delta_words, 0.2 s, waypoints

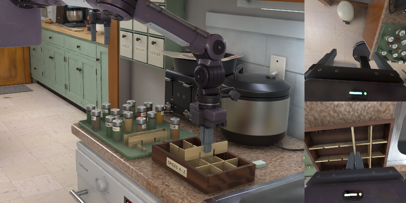R 159 447 1202, 0 100 0, 51 0 -86, 3. L -217 235 1910, 0 100 0, 55 0 -83, 110. Base. Camera 527, 0 25 97, 100 -1 0

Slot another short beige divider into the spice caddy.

R down 3 close 3 L right 0 tipaway 0 B500500500
